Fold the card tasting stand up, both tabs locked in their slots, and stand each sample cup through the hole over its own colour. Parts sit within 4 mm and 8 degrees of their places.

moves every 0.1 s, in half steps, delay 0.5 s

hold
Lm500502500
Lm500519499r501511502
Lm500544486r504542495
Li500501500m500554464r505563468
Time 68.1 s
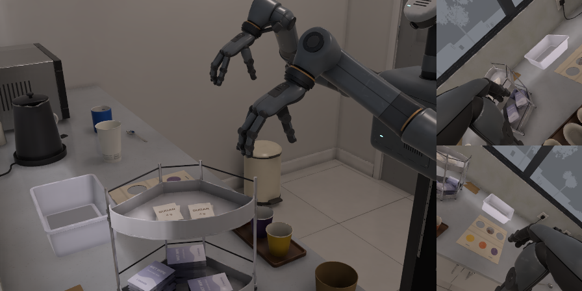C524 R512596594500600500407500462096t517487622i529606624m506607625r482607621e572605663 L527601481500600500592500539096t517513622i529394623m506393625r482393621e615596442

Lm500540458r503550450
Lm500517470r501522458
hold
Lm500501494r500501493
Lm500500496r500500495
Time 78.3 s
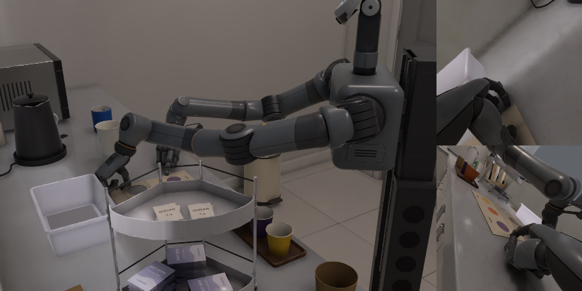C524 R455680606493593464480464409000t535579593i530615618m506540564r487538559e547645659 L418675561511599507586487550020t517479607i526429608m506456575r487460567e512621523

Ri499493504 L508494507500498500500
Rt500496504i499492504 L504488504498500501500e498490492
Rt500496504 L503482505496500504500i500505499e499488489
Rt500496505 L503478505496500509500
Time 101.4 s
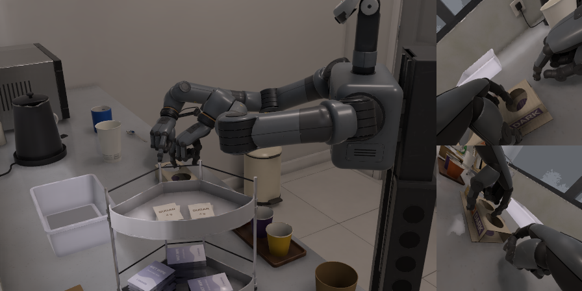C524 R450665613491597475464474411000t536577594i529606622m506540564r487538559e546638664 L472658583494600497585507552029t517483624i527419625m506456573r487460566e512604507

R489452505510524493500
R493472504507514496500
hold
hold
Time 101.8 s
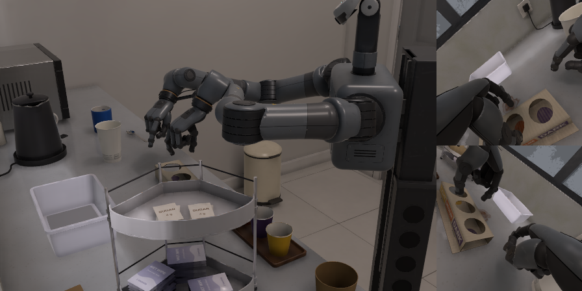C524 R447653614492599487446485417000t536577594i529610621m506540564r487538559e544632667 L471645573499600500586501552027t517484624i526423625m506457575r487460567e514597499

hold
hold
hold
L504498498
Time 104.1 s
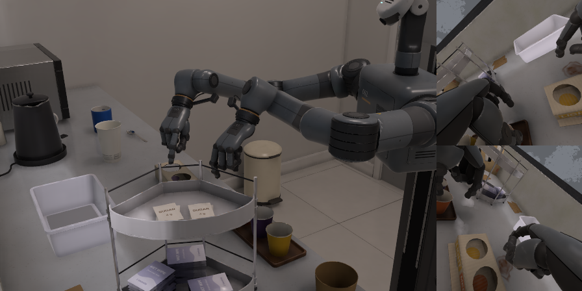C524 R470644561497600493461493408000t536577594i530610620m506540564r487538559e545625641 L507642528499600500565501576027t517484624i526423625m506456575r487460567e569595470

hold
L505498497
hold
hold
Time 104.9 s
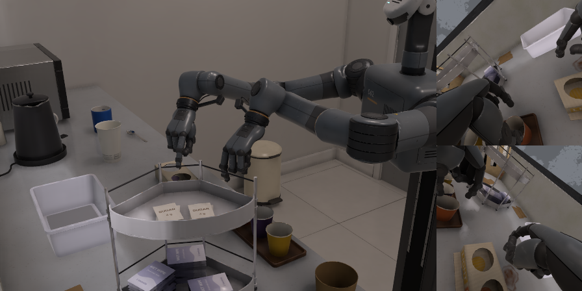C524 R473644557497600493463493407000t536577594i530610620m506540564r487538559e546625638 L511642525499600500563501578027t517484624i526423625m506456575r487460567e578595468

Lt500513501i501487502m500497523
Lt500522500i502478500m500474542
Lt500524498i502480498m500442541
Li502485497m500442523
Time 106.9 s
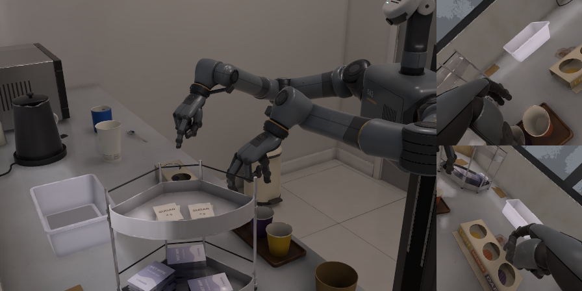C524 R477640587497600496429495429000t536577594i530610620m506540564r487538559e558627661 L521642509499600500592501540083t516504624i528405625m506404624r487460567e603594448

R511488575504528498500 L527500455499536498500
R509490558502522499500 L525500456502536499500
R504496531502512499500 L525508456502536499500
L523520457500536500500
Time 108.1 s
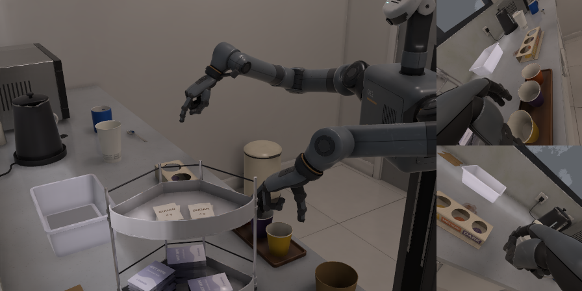C524 R481635619499600500406499466000t536577594i530610620m506540564r487538559e572623678 L536649484500600500594500467079t516501624i528405625m506405625r487460567e641584444

L501510497t500498500i500502500m500503500
L503524496t500492500i499508500m500509500
L504534498t500489500i499511500m500511500
L502538499t500499500i500499500m500501500
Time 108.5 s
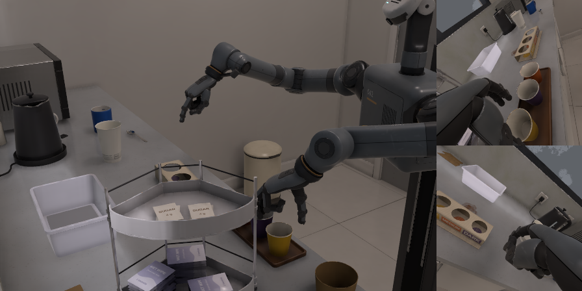C524 R481635620499600500406499466000t536577594i530610620m506540564r487538559e572623678 L536649484500600500594500467079t516501624i528405625m506405625r487460567e641584444

L500532500t501495500i500501500m500502500r500500498
L500520500t500498500i500503500m500503500r500500499
L500510500i500503500r500500501
Lt500498500i500503500r500500501
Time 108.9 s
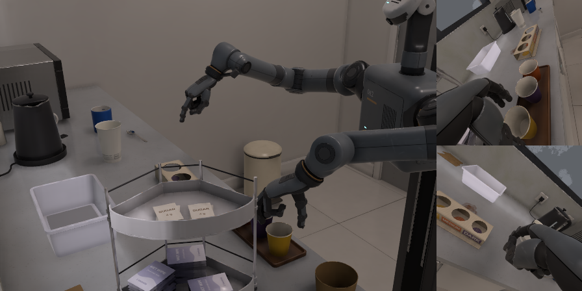C524 R481635620499600499406499466000t536577594i530610620m506540564r487538559e572623678 L536652484500600500594500467069t516496624i527411625m506411625r487460567e641585444

Lt500498500i500500499m500502500
Lt500500499i500501500m500501500
Lt500499500
L500498500t500495500i500503500m500503499r500500498
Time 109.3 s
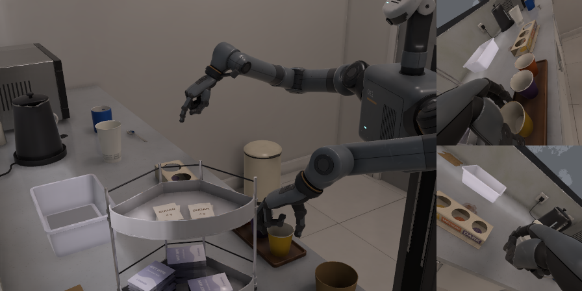C524 R481635620499600500406499466000t536577594i530610620m506540564r487538559e572623678 L536658484500600500594500467059t517491624i527415625m506416625r487460566e639586443

L500494500t500490500i500505500m500505499r500500497
L500486500t500490499m500506499r500500497
L500472500t500493500r500500497
L501458502t501496500m500504500r500500497
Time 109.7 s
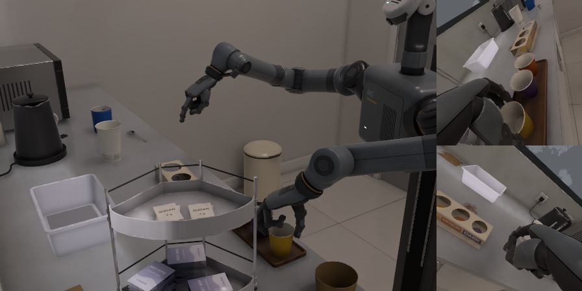C524 R481635620499600500406499466000t536577594i530610620m506540564r487538559e572623678 L536659484500600500594500467058t517491623i527416625m506417625r487460567e639586443

L501446502t500498500i500501500r500500497
L500442500t500498500m500502500r500499498
L500462500t500499500r500499500
hold
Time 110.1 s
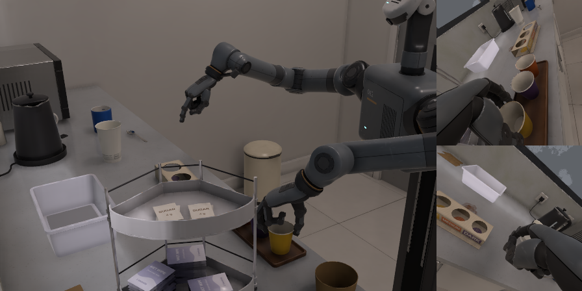C524 R481635620499600500406499466000t536577594i530610620m506540564r487538559e572623678 L536656483500600500594500467053t517487624i527418625m506418624r487460564e640586443

Lt500499500i500499500m500501500r500500502
Lr500500502
L498496501t500500499r500500503
L488478512
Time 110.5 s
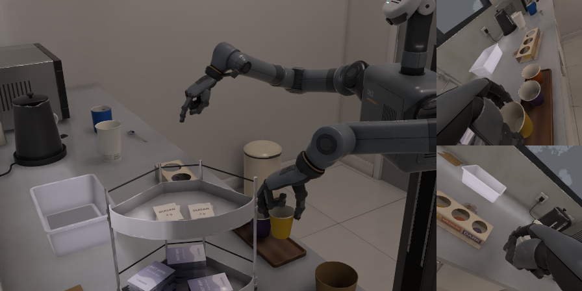C524 R481635620499600500406499466000t536577594i530610620m506540564r487538559e572623678 L536645484500600500594500467053t517488624i527418625m506419625r487459560e642583444

L478460527
L461448544
L447446560t500500501r500501501e426506499
Re502492504 L437460571
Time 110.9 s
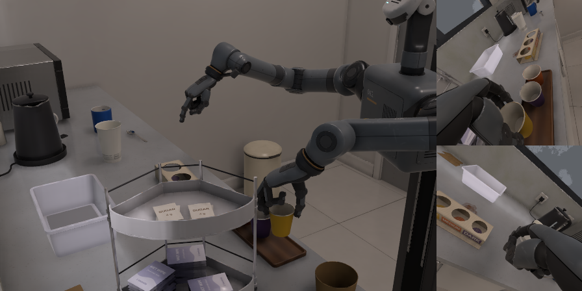C524 R481635620499600500406499466000t536577594i530610620m506540564r487538559e572623678 L536645484500600500594500467054t517488624i527418625m506419625r487459563e642583444

L431478577t500498501i500501500
L430492579t500498500
L431498581
L429500582
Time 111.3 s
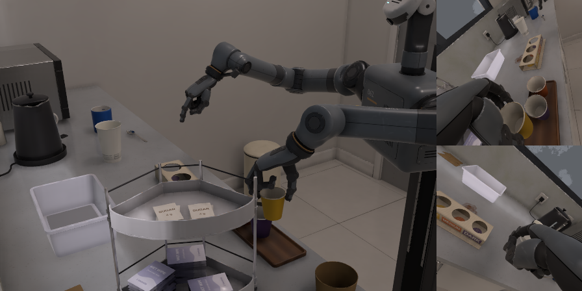C524 R481635619499600500406499466000t536577594i530610620m506540564r487538559e572623678 L530636491500600500594500467054t517489623i527417625m506419625r487459564e636584443

L431500581
L431500581t500499500e410506556
L430502579
L430506579
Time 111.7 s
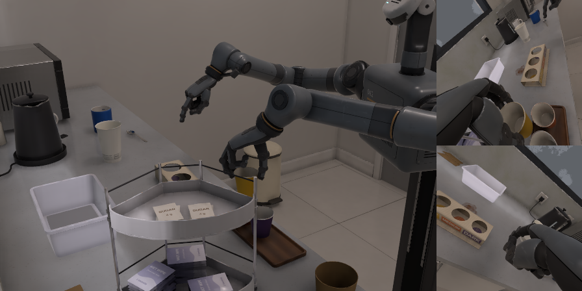C524 R481635620499600500406499466000t536577594i530610620m506540564r487538559e572622678 L514631507501600500594500467054t517489624i527418625m506420625r487460565e614587446

L431516577
L437536571499500503500
L444552562
L458556546
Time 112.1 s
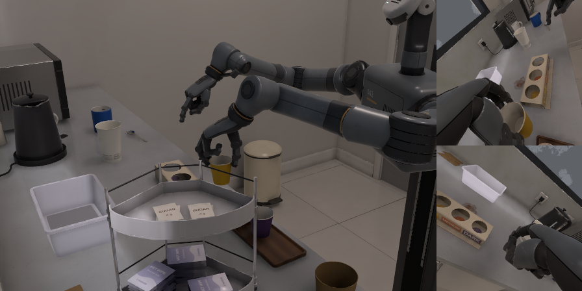C524 R481635620499600500406499466000t536577594i530610620m506540564r487538559e572622678 L497631527501600500594499467054t517489624i527418625m506420625r487460565e588591459

L470548530e480518532
L485530514
hold
hold
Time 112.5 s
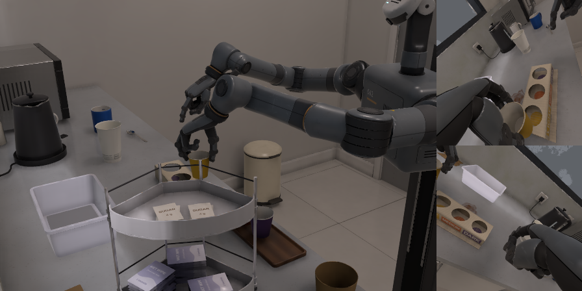C524 R481635620499600500406499466000t536577594i530610620m506540564r487538559e572622678 L484637542501600500594499467054t517489624i527418625m506420625r487460565e576594471

hold
hold
hold
L500520500
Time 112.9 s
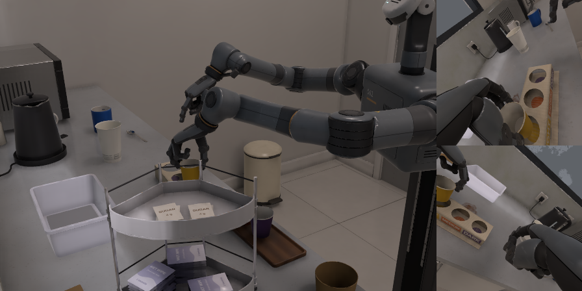C524 R481635620499600500406499466000t536577594i530610620m506540564r487538559e572622678 L479645548500600500594500467054t517489624i527418625m506420625r487460565e570598480

L499542498
L499550498
L500548500
L501542502
L501532502
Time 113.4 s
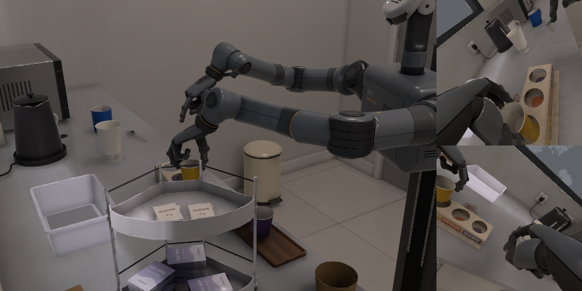C524 R481635620499600500406499466000t536577594i530610620m506540564r487538559e572622678 L479645547500600500594500467054t517489624i527418625m506420625r487460565e570598479

L502516499
hold
hold
hold
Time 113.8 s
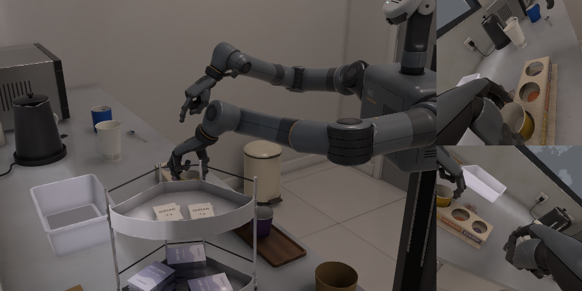C524 R481635620499600500406499466000t536577594i530610620m506540564r487538559e572622678 L478656547500600500594500467054t517489624i527418625m506420625r487460565e570604479

hold
Lt500499500m500501500
L500498500t500501500i500499500m500499500
Lt500502500i500498500m500498500
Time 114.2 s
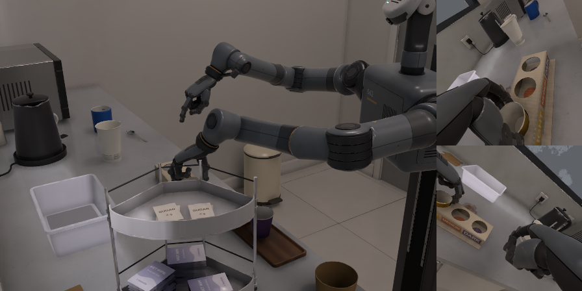C524 R481635620499600500406499466000t536577594i530610620m506540564r487538559e572622678 L479659547500600500594500467054t517489624i527418625m506420625r487460565e570605479

Lt500503500i500497500m500497500
Lt500504500i500496500m500497500
Lt500508500i501492500m500490500r500500501
Lt500510500i501490500m500488500
Lr500500501
hold
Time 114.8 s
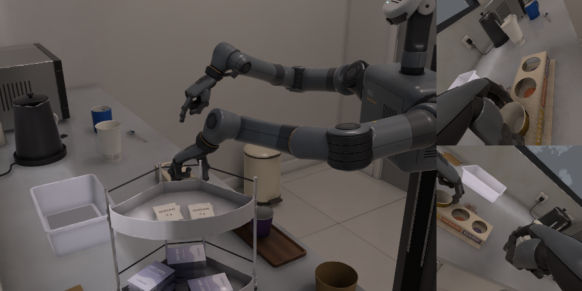C524 R481635620499600500406499466000t536577594i530610620m506540564r487538559e572622678 L479659547500600500594500467057t517491624i527416625m506418625r487460565e570605479

Lt500501500
hold
hold
L500498500
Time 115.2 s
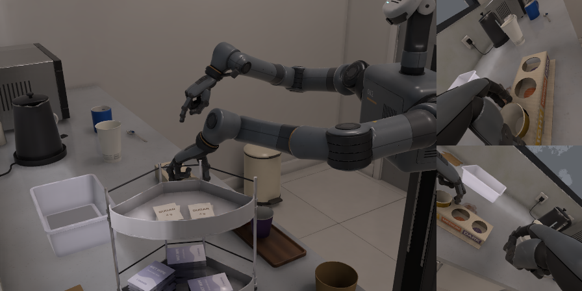C524 R481635620499600500406499466000t536577594i530610620m506540564r487538559e572622678 L479659547500600500594500467078t517501624i528406625m506406625r487460566e570605479

L500486500
L500466500
L508446494500498500500e506466490
L520430486500494500500
L535434471500486500500
L554456455500478500500
L568476444500472500500
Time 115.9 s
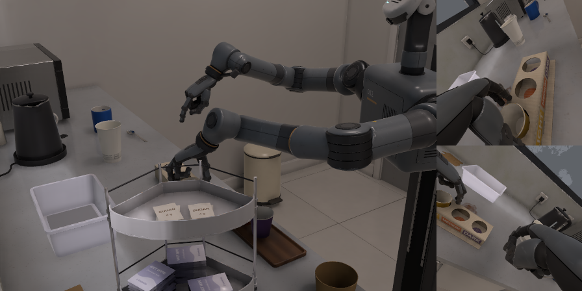C524 R481635620499600500406499466000t536577594i530610620m506540564r487538559e572622678 L478657547500600500594500467080t517502624i528405625m506405625r487460566e570603479

L574492438499470498500
L576500438501470497500
L575502440501470497500
L573506441499470498500e557484454
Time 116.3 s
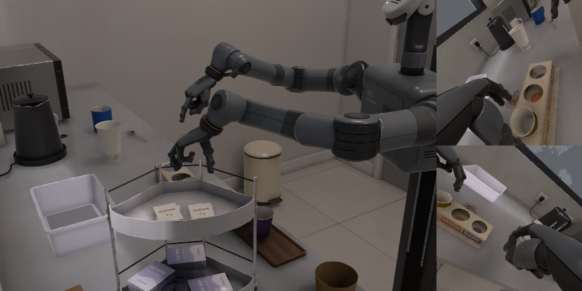C524 R481635620499600499406499466000t536577594i530610620m506540564r487538559e572622678 L484644543499600500597501474080t517502624i528405625m506405625r487460566e575596471

L570514443499472498500
L559524453499476498500
L542538468499484498500
L522534482499492498500
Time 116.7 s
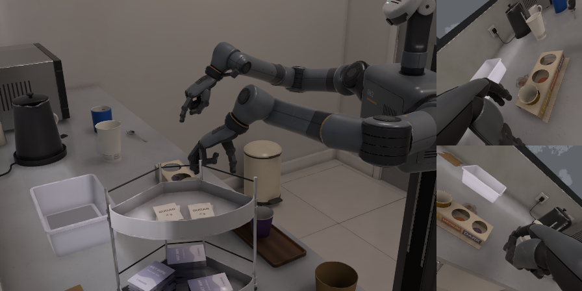C524 R481635620499600499406499466000t536577594i530610620m506540564r487538559e572622678 L501642530499600500600501497080t517502624i528405625m506405625r487460566e588594458

L508518494
hold
L500500500500500500500
L500500500
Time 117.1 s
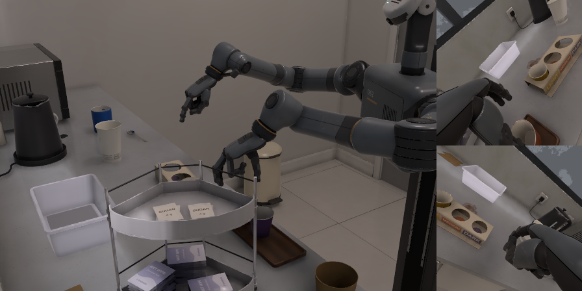C524 R481635620499600499406499466000t536577594i530610620m506540564r487538559e572622678 L513644520499600500599500514080t517502624i528405625m506405625r487460566e597593452

hold
L498506501t500495500i500504500m500505500
L499518503t500490500i499510500m500511500
L499530503t500489500i499510500m500511500
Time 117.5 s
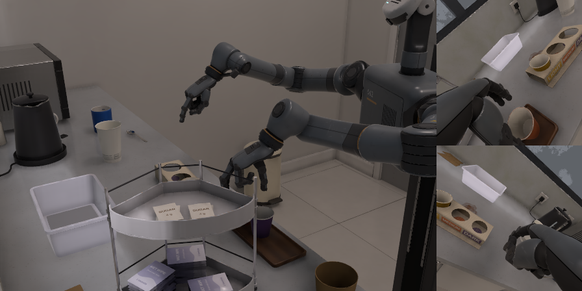C524 R481635620499600500406499466000t536577594i530610620m506540564r487538559e572622678 L516649518500600500598500518080t517502624i528405625m506405625r487460566e599595451

L500538500t500499500i500500499m500501500
L500536500t500494500i500502500m500502500r500500498
L500528500t500498500i500503500m500502500r500500501
L500516500r500500501
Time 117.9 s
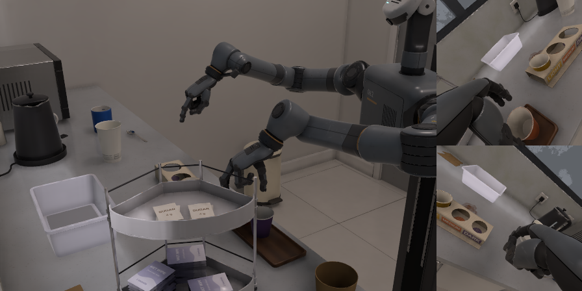C524 R481635620499600500406499466000t536577594i530610620m506540564r487538559e572622678 L516650518500600500598500518075t517499624i528408625m506408625r487460566e598595451

Lt500499500m500502500r500500501
Lt500494500i500503500m500504500r500500498
Lt501490499i500505500m500506499r500500497
Lm500505499r500500497
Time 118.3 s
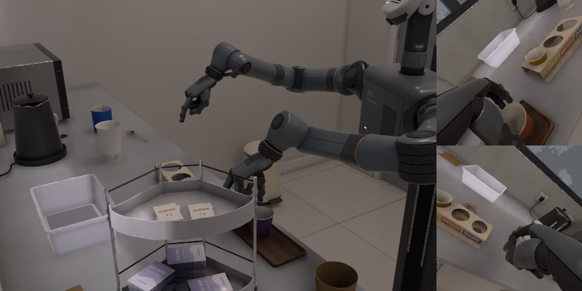C524 R481635620499600500406499466000t536577594i530610620m506540564r487538559e572622678 L516658518500600500598500518058t517490624i527415625m506415625r487460566e597599451

Li500505499m500505499r500500497
L500496500t500496500i500504500m500504500r500500497
L500490500t500497500i500502500m500502500r500500497
L500480500t500498500r500499498
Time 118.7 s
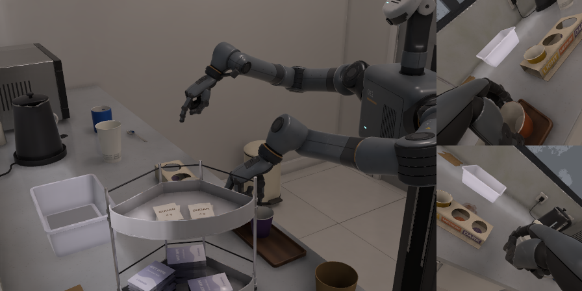C524 R481635620499600500406499466000t536577594i530610620m506540564r487538559e572622678 L516659518500600500598500518054t517488624i527417625m506418625r487460565e597600451

L500466500t500499500i500501500m500501500r500499500
L500452500r500499501e504474500
L500440500r500500502e505466502
L502450499t500499500i501500500m500500499r500500502
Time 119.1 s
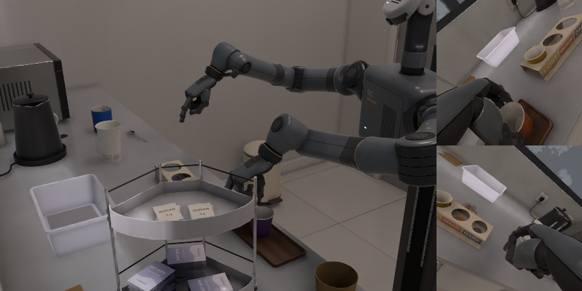C524 R481635620499600500406499466000t536577594i530610620m506540564r487538559e572622678 L516658518500600500598500518052t517488624i527419625m506419625r487460561e597599451

L501476502r500501502
L500494500t499500500r500500502
Lr500500502
Lm500500501
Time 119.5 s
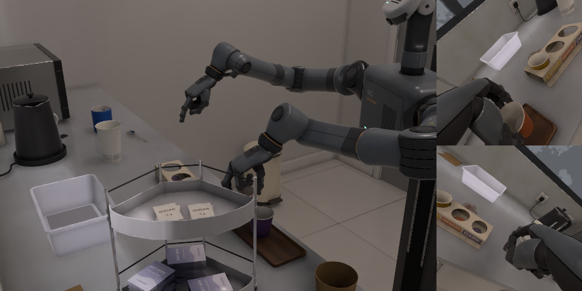C524 R481635620499600500406499466000t536577594i530610620m506540564r487538559e572622678 L516650518500600500598500518052t517488624i527419625m506419625r487459561e598596451

L495488507t501500500
L481468521m500501500
L465450537t501499500
L449444554r500500501
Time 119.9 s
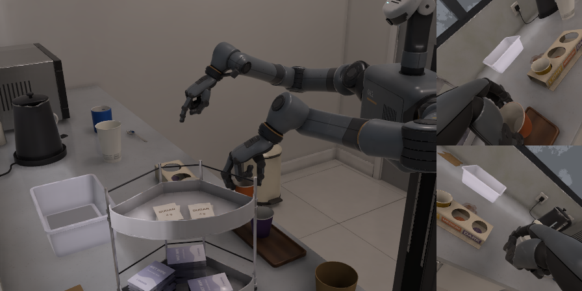C524 R481635620499600500406499466000t536577594i530610620m506540564r487538559e572622678 L516645518500600500598500518053t516488624i527418625m506419624r487459564e599593451

L435452568
L428470576e426490575
L424486580e429494582
L424496580e435500588
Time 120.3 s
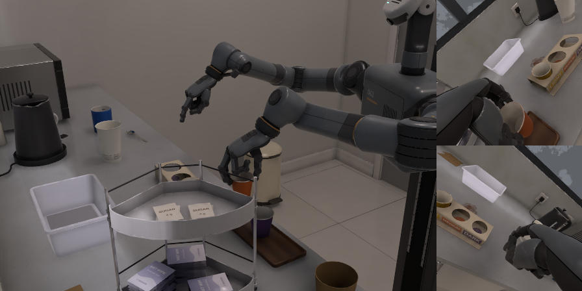C524 R481635619499600500406499466000t536577594i530610620m506540564r487538559e572622678 L512639522500600500598500518053t517489624i527418625m506419624r487459565e594591454

L424504580t500499500e442506594
L424510580e446510603
L426524577e458516599
L433544571
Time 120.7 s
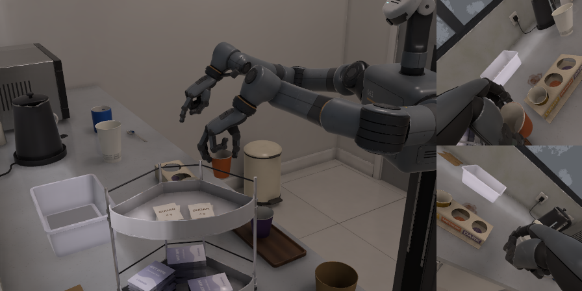C524 R481635620499600500406499466000t536577594i530610620m506540564r487538559e572622678 L496631538501600500598499518053t517489624i527418625m506419624r487459565e578589470

L446556558
L460558540
L474542524
L488520508
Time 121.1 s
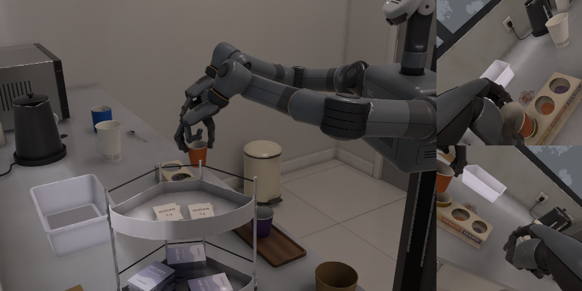C524 R481635620499600500406499466000t536577594i530610620m506540564r487538559e572622678 L482633553501600500598499518053t517489624i527418625m506419624r487459565e568590486

hold
L501500497
hold
L499512498
